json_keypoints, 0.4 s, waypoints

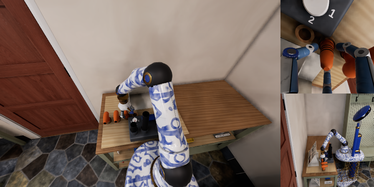R 476 174 84, 0 0 -100, 1 100 0, 47, tips 0 -32 146, 27 15 146, -28 16 147. Base. Camera 19 138 779, 68 -11 -73, -16 -99 0
{"arm": {"points": [475.8, 174.5, 204.1, 475.7, 140.6, 84.2, 476.4, 207.9, 84.0], "thumb": [0.0, -31.7, 146.3], "index": [27.3, 15.5, 146.3], "middle": [-27.8, 15.7, 146.6]}, "base": [0.0, 0.0, 0.000]}

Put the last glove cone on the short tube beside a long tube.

{"arm": {"points": [476.1, 174.2, 200.7, 476.5, 141.7, 80.8, 477.2, 206.5, 80.7], "thumb": [0.0, -29.7, 146.3], "index": [25.3, 14.4, 146.3], "middle": [-24.8, 14.7, 146.6]}}
